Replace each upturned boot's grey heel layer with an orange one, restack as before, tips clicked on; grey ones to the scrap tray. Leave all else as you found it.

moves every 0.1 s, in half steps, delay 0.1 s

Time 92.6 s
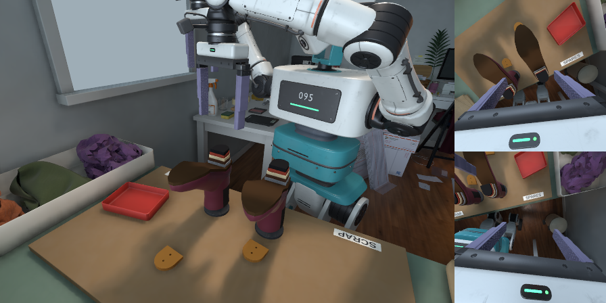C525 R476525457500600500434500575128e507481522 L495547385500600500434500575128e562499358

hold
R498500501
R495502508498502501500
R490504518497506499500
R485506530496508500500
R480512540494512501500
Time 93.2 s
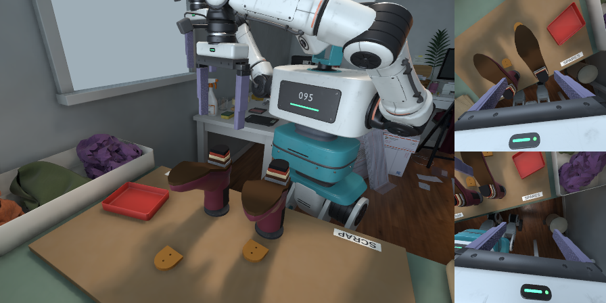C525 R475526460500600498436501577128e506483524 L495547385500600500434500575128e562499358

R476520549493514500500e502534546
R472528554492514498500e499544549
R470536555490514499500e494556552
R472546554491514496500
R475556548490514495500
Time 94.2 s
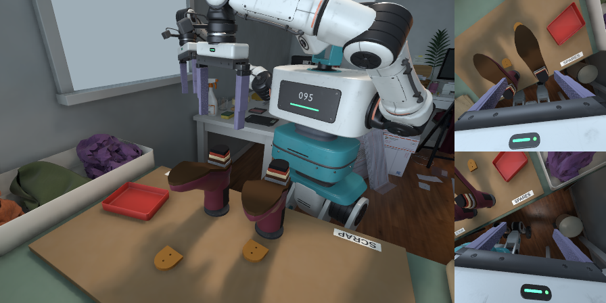C525 R462553479505598480453520586128e498519547 L495547385500600500434500575128e562499358

R493568450497488499500e441582475
R497558437499484503500e435570462
R499548428500480507500e438560451
R503536424500478512500e441546444 Le498500501
R507524421502476515500e444530438
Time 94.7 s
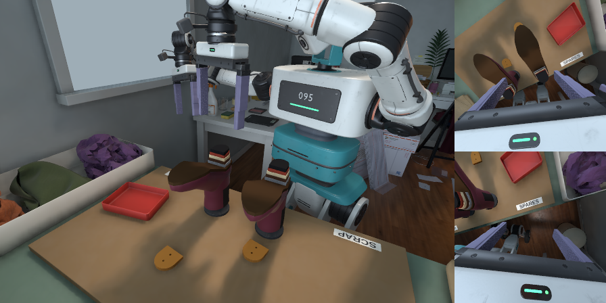C525 R460570463506598479439520577128e482540539 L494547385500600500434500575128e562499358

R508514423504476519500e448514436
R509508429504480519500e456502438
R509502437502482520500e463498443
R508498444501482518500e471494452
R507494454502484515500e476490456
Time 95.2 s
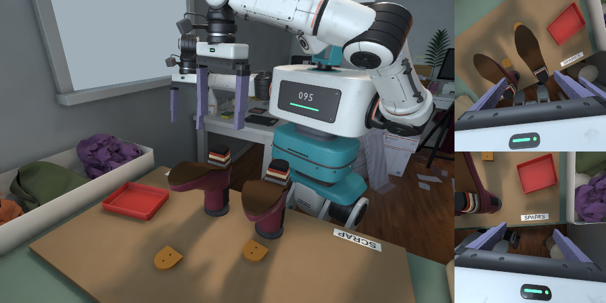C525 R463572444492598483423505563128e469544522 L494547385500600500434500575128e562499358

R506494464501488513500e483488464
R505496474502492511500e487490475
R504496484500494507500
hold
hold
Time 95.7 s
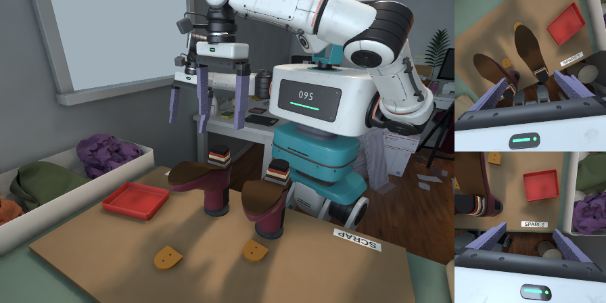C525 R464571436484597483417496556128e464541512 L495547385500600500434500575128e562498358

R500500500500500500500
hold
hold
L498502497501484502460
L495506491502464503460
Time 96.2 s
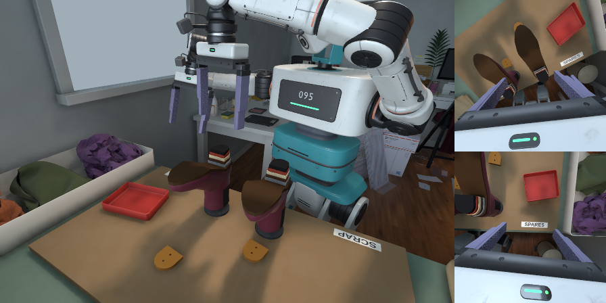C525 R464571436484597483417496556128e464542512 L494547385500600500433500574128e562498358

L490512487504440502460
L487514482507420503500
L485516479508412505460
R503500498500500500460 L486516476508410505478
R518494487503498498460e492488479 L485516474509410504500e512498493
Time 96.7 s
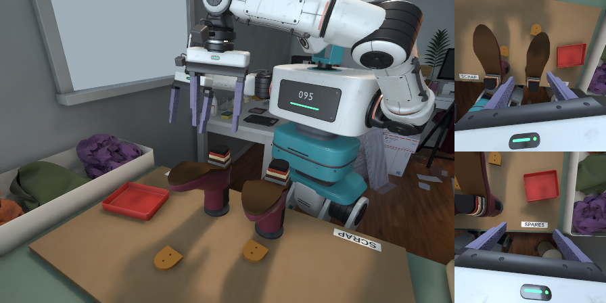C525 R464571436484597483417496556128e464542512 L491551380495600503401495516088e564498355

R535488472507498496460e485472455 L484516473510410501500e511498496
R558478449508496493500e482450431 L484516470513408502500e508500490
R582474430508496493500e487426417 L483516468514408501500e511498487
R592472424506496494461e500406411 L483516468514410501500
R594472423504496495500e512406411 L480516467514410501500
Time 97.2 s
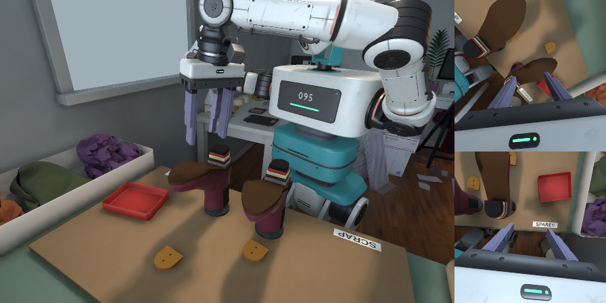C525 R479566423488599489415496553088e461531498 L487555372489599508425497434076e567498352

R594472423503498493500e520422402 L481516465515410498500
R595472422e525442394 L482518462517410497500
R594472420502498496500e532456390 L481518460519410496500
R594474420502498496500e542462391 L481518460519410496500
R597480421501498495500e551468395 L480520458519410496500
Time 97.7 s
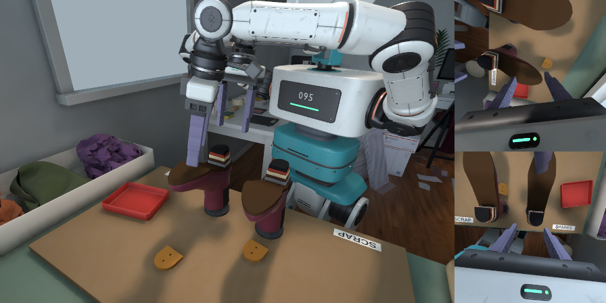C525 R505558402492599493414496552072e468510469 L482560362484598512502513401076e568499350

R597486421501496495500e559474400 L480524458520412495500
R594496423503496493500 L479530461522412494500
R587510427505496492500 L480538463524412493500
R562526449507496491500 L480546467524412493500
R536538471505496492500 L481552469524412493500
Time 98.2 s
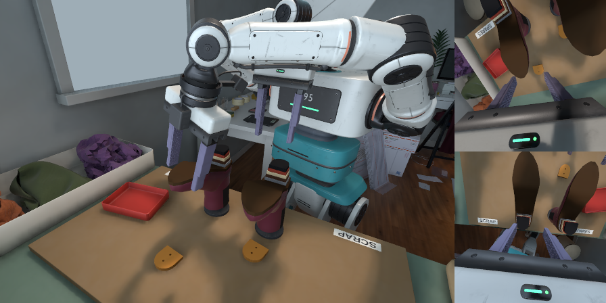C525 R531558381497600498413498549072e484505441 L476569351478596516576528441076e566504348

R514544489501496495500 L482560474525412492500e497532479
R503544498 L484568477529414490500e496540477
R500526500 L485578479529414490500e495546475
R500508500 L484586481529414490500
L486594488531414489500e493552481
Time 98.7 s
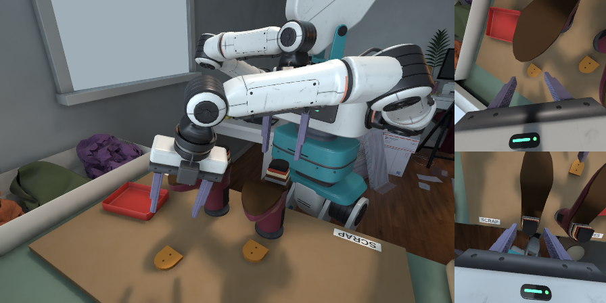C525 R534567379500600500412500548072e485510436 L471588345471594520594524524076e565514342

L487598489531416486500e491560485
L487596494528428488500e491560489
L488586500523444491500e490554495
L485568507513466495500e484546505
L481550511505486497500
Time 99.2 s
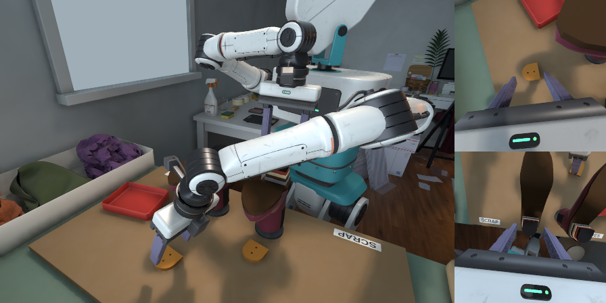C525 R534567379500600500412500548072e485510436 L468613343467591523560501580076e562529339

L486526508
L498508504
hold
hold
L500500500500498500500
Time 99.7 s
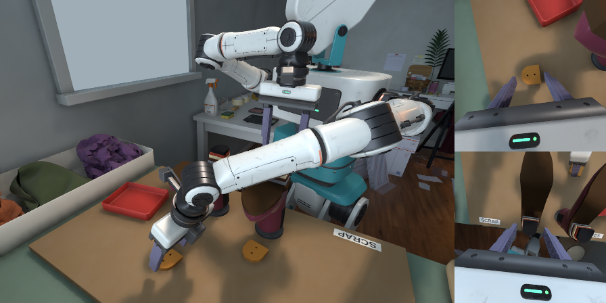C525 R534567379500600500412500548072e485510436 L466618344467591523557500582076e559535341

hold
hold
hold
R501518502 L493514504500502500500
R502534503 L487526510
R502540503 L487530513
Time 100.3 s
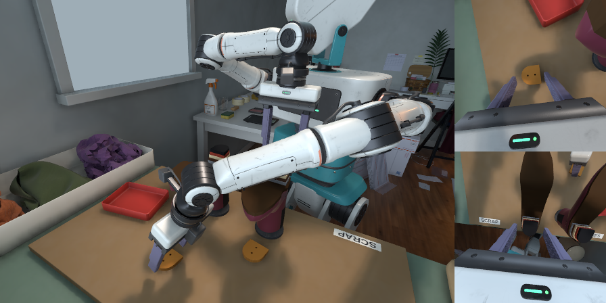C525 R534568379500600500412500548072e485511436 L465619344466591523557500582076e559535341

R501534502 L487524510
R500520500 L492514507
L497504502
hold
R501500502500500500460 L502500499500500500466
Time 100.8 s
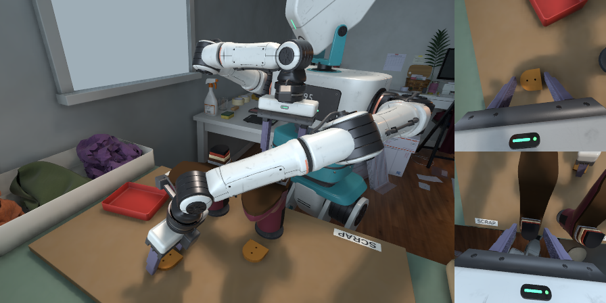C525 R534575380500600500412500548072e484514435 L463624347467591523557500582076e556540344

R501500502500500500460
R500500500500500500460
hold
R500500500500500500460
R500500500500500500481
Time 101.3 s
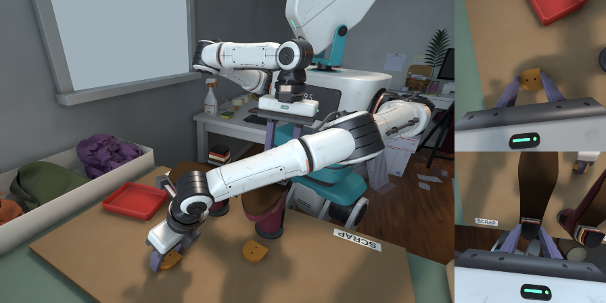C525 R534575380500600500412500548045e483514435 L463624347467591523557500582057e556540344

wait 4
R498490501
R498482501
R500480500
hold
hold
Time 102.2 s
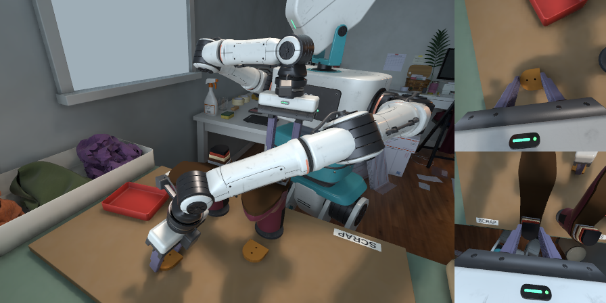C525 R534573380500600500412500548045e484513435 L463624347467591523557500582056e556540344

R500500500
R500502500
R500508500e501494502
R500514500500500500525e500498500
R500510500
hold
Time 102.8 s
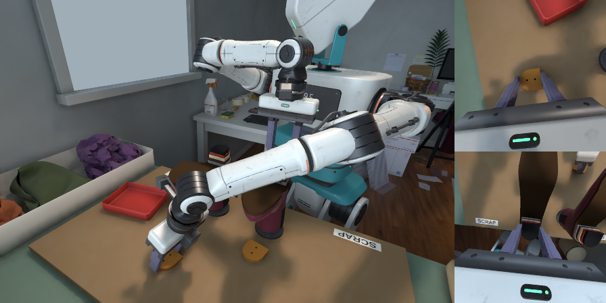C525 R534575380500600500412500548045e484513435 L463624347467591523557500582056e556540344

hold
hold
hold
R500504500
R500518500
R499534498
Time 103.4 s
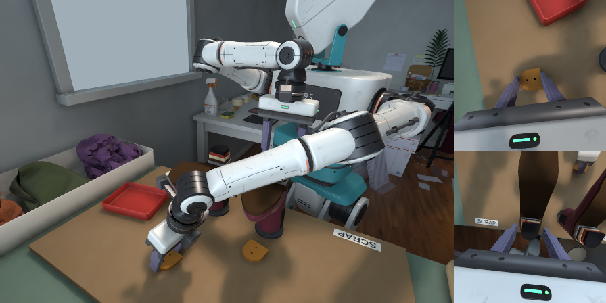C525 R534576380500600500412500548070e484513435 L463624347467591523557500582056e556540344

R499542498
R497540499
R499524498
hold
hold
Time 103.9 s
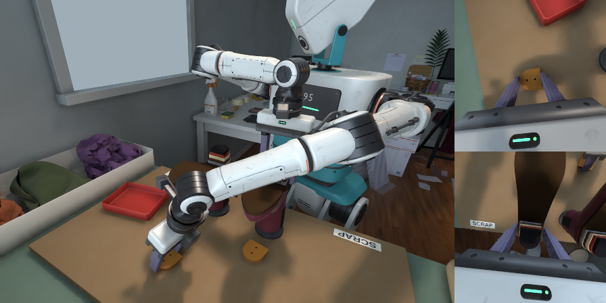C525 R534584379500600500412500548070e482518434 L463624347467591523557500582056e556540344

R500500500500500500472
hold
hold
hold
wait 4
R500486500
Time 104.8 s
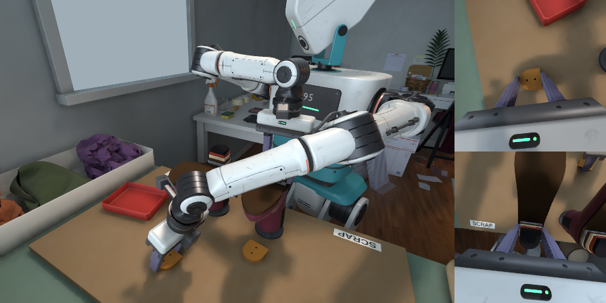C525 R534584379500600500412500548056e482518434 L463624347467591523557500582056e556540344

R500470500
R500456500
R499446498
R499442498
R498444501
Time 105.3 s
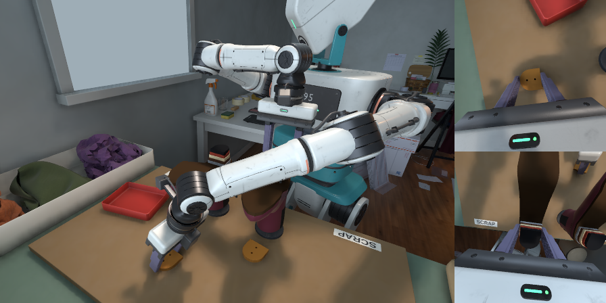C525 R534576379500600500412500548056e484514435 L463624347467591523557500582056e556540344

R497454502
R490462503501504502500 L500498500
R474468507501510502500 L508482493
R452470513500516500500 L516460488498502501500
R428478520499526498500e466492548 L526440485496510500500
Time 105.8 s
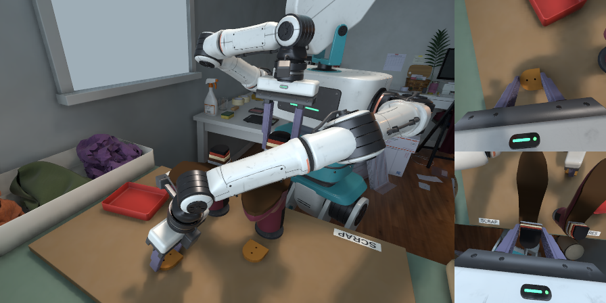C525 R531563380499600500414499551056e485509437 L464623346467591523557500582056e557539343

R408490525500534500500e459498560 L532428483490522499500
R390500526500540500500e456506563 L536412486480544498500
R379508528501544502500 L538398493473562498500
R376514530501544502500 L541394499471572494500
R378518529501544502500 L547394504471576494500
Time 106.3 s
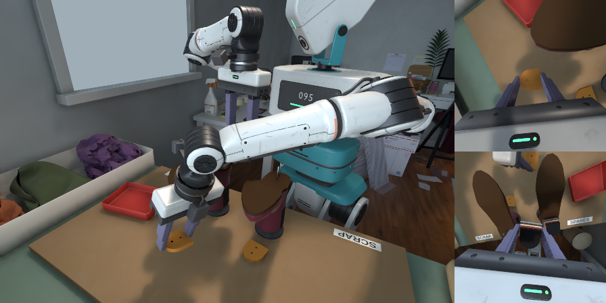C525 R504561386500600500435500576056e473510453 L472601342473594519580511560056e563523339

R377522527501546502500 L551398511474578492500
R378528526500544500500 L559402516478578490500
R380536525500544500500e481522542 L564408525479578489500
R383544523499544503500e486518534 L568414532483578487500
R396550521499542503500 L576420541485580483500
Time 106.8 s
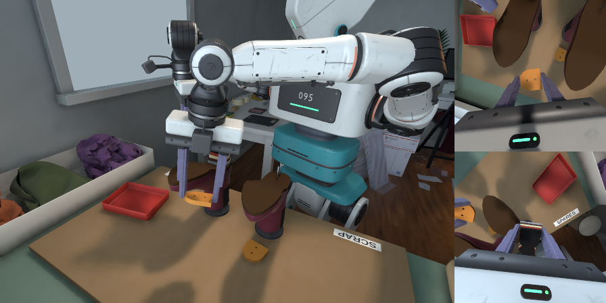C525 R470569394501600500473500596056e466516467 L487573346491599508599510487056e569506343

R407556516501538502500 L581426549487580482500
R421558512501532502500 L586436558491578482500
R435560509499528503500 L591448562495578480500e531460512
R448560506499524503500 L591462562498578478500e525468511
R455558503498520501500 L590476560501578474500
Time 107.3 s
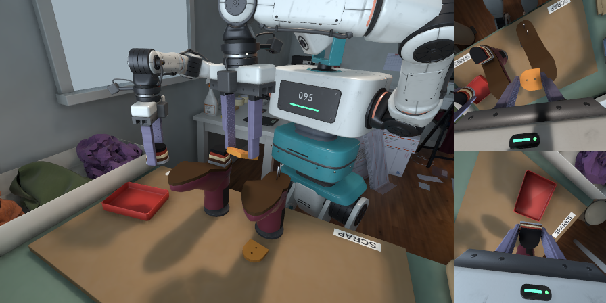C525 R446584398500600501508499600056e462524471 L510554360508600497563492422056e577494347

R463558501498518501500 L585494552504578472500
R468558501500516500500 L579512546507576473500e507492503
R476558498500512500500 L575532539510576471500e503494505
R480558498498512501500 L568548532510572471500e492508498
R485558498499510503500 L556556523511562472500e487510498
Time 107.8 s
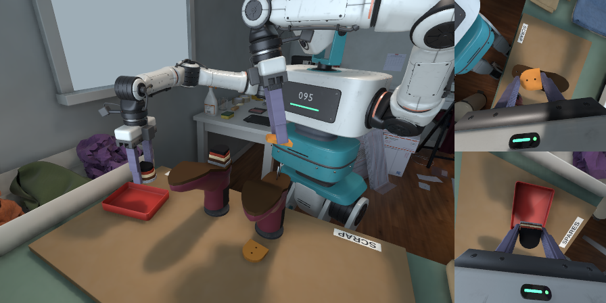C525 R436601399501600500524499597056e461532469 L532554373526596486490488401056e581490348

R490556499500506500500 L539554514510548478500e487510501
R496544500 L523548507508528486500e486512497
R500532500 L509538504504512495500e489514493
R500516500 L503522501502504499500e492510495
R500504500
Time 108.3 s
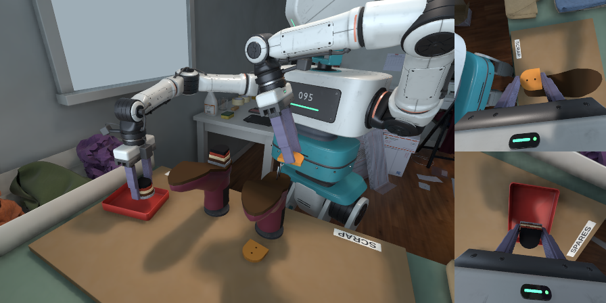C525 R433614399500600500529500596056e461538468 L542568377536591481453500412056e578493347

hold
hold
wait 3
R502512499 L486500508500498500500
R502526499 L473502516
R502536499 L471510517
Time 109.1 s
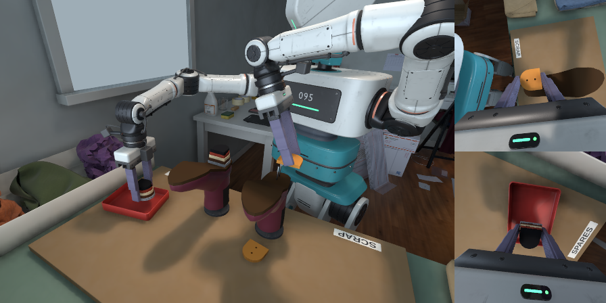C525 R434616399500600500529500596056e461539468 L541569377536591481453500412056e577494347

R501538497 L479516512
R502530499 L490512506498498501500
R500520500
R500510500
hold
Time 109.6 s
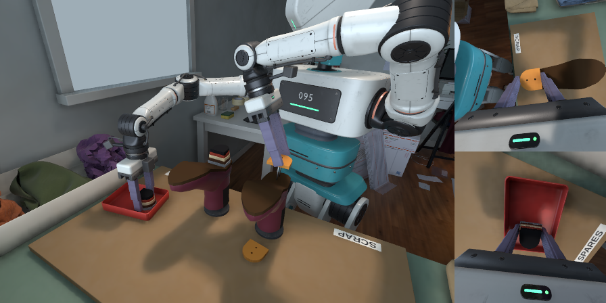C525 R434624398500600500529500596056e461543467 L536571380536591481454500411056e571495350

hold
R501502502 L497504499
R501502502500500500511 L497510499
L500514500
L500514500
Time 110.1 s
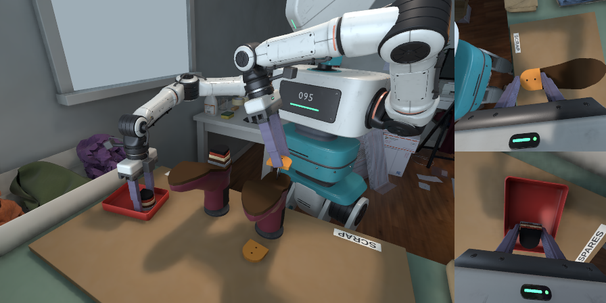C525 R434624398500600500529500596056e461543467 L536572380536591481454500411056e571496350

R500500500 L500508500
hold
L500500500
R500500500
hold
hold
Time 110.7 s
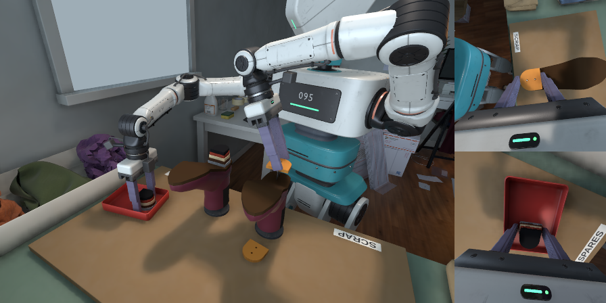C525 R434625398500600500529500596067e461543467 L536574380536591481454500411056e571497350

R500490500 L500518500
R502482499500500500471 L500536500
R502486499 L499538498
L499530498500500500510
L499518498500500500507
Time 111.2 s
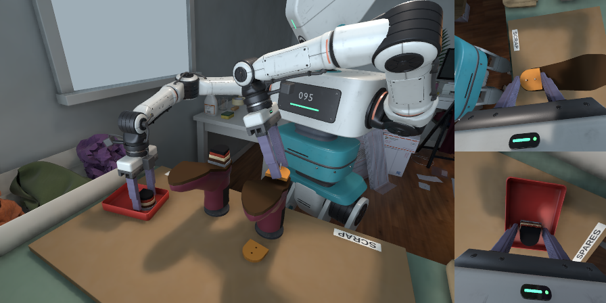C525 R434622398500600500529500596067e461542467 L536581380537591481454500411056e569499349

hold
hold
hold
hold
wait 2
R500488500 L500476500
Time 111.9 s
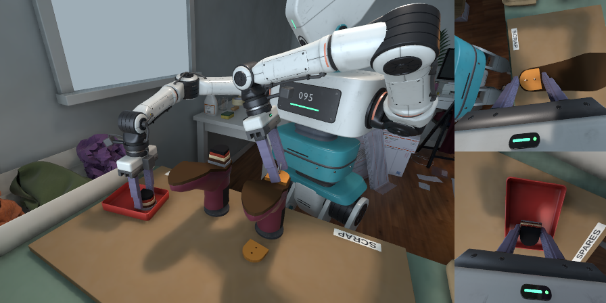C525 R434622398500600500529500596053e461542467 L536582380536591481454500411063e568500349

R500472500 L500450500e516476507
R500452500 L501428502e522468510
R501440502502498499500 L503418501503502501524e526470508
R504434502502494499500 L508426493510504501500e535478488
R509432504500490500500 L515444482518508503500e546492468
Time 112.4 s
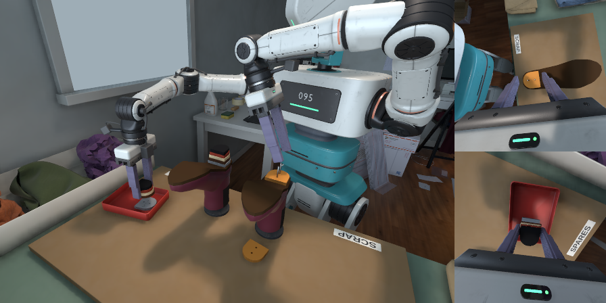C525 R434611399500600500528500596053e461538468 L536566380535592482453501412063e573494350

R519424505500484500500 L528458465533516508500
R531414505500478500500 L538472447545522513500
R553406499500472500500 L543508428550524517500
R571406495502466499500 L540546420548524518500
R585412491502464499500e511452498 L533574422544522518500e599592429
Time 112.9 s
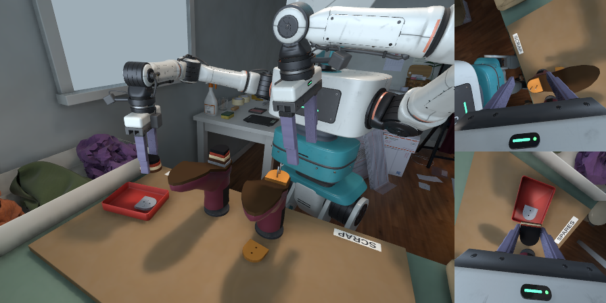C525 R444588399499600500507501600053e462528472 L545561366523596512437525427087e595501331

R597424486502462499500e514454492 L523588430542522519500
R606434483501462497500 L505596443542524524500
R612444477501462497500 L486600457544524530500
R614454476501462497500 L467598476545524532500
R617460474501464497500 L450592490544522534500
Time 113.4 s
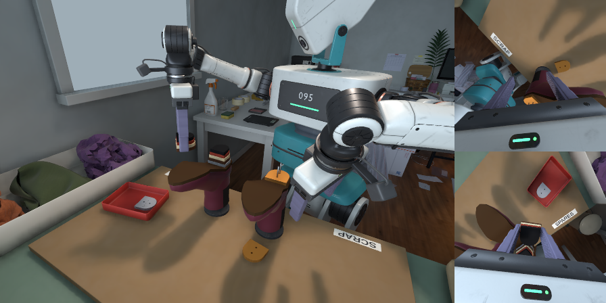C525 R472569394499600500471500596053e465517469 L547586350509587549416533456087e616528317

R616466472502464499500 L435588504543520537500
R619470473500464500500e531472446 L427584514543520540500e450574502
R621474472499462498500e535472446 L419580525541518541500
R620478470499462498500e539476441 L417572529538514540500
R615486471501462497500e544482437 L432554527528508532500
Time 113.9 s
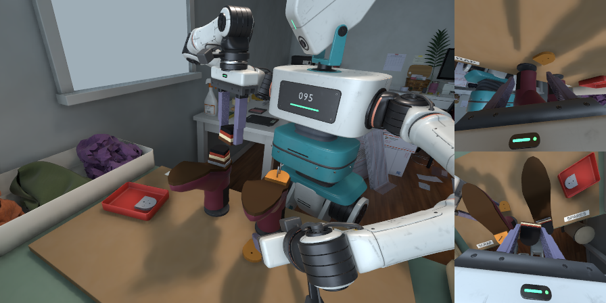C525 R505560387499600500439499579053e473509455 L528610353494560580402512484087e605550317

R612492473501460497500 L454534521518504522500
R598504476499462498500 L476514510508502514500
R578518479499468498500 L490504503
R551528484499476498500
R531534489499482498500
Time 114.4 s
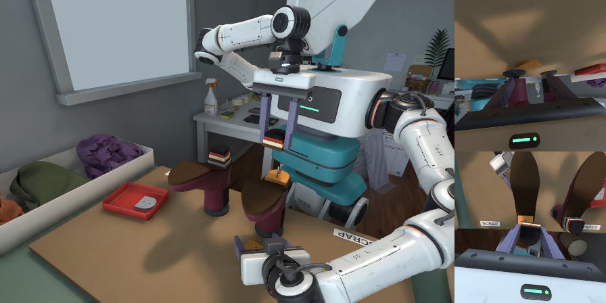C525 R531561380500600501416500555053e485507439 L519616356489548587401500488087e595562321

R513536495499488498500
R505536497500494500500
R500532500
R500528500
R500514500
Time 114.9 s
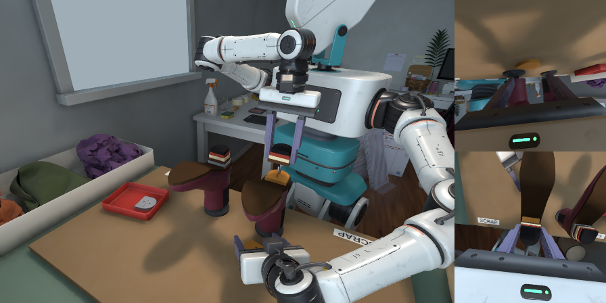C525 R534571379500600500412500548053e485512435 L519616356489548587401500488087e595561321

R500504500
hold
hold
R498504501
R498508501
R498512501
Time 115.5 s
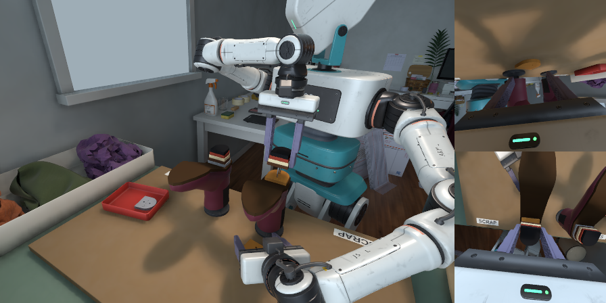C525 R534573379500600500412500548053e484513435 L519616356489548587401500488087e595561321

R501512502
R501508502
hold
hold
R498516501
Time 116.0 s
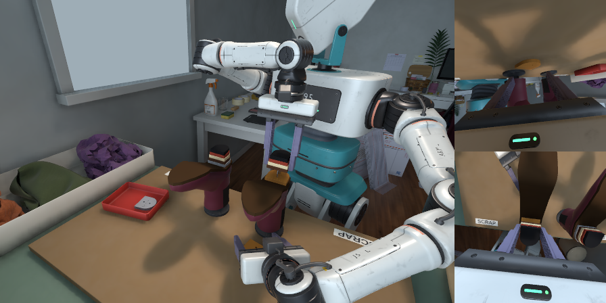C525 R534575379500600500412500548053e484514435 L519616356489548587401500488087e595561321

R498532501
R500534500
R500526500
R500514500
hold
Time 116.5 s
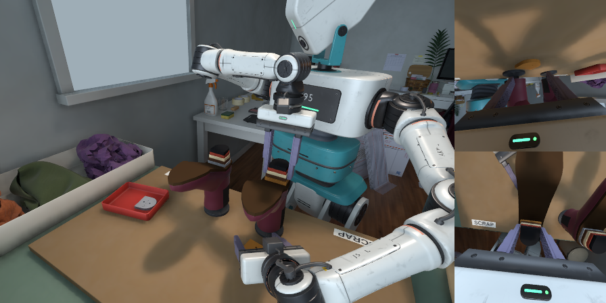C525 R534582379500600500412500548053e483517434 L519616356489548587401500488087e595561321

R498502501
hold
R498502501500500500513
hold
hold
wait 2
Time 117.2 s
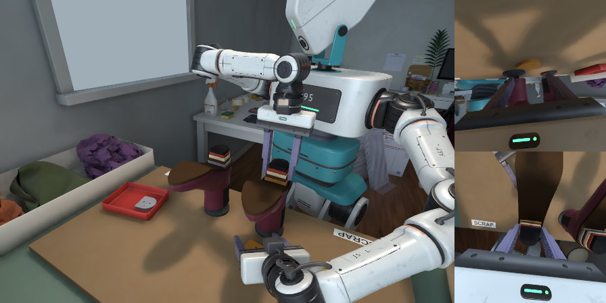C525 R534582380500600500412500548066e482517435 L519616356489548587401500488087e595561321

hold
R502496499
R503484501e504486502
R501472502e507478503
R502466503
R502468503
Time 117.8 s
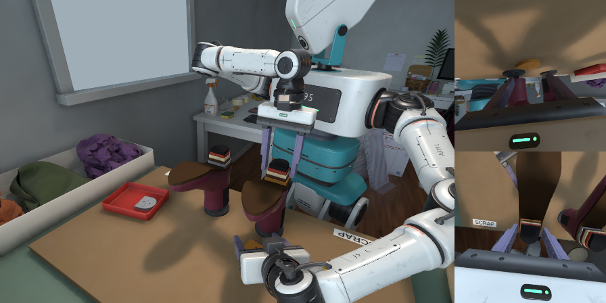C525 R534579380500600500412500548066e483515435 L519616356489548587401500488087e595561321

R501482502
R500494500
hold
R500500500501498502463
hold
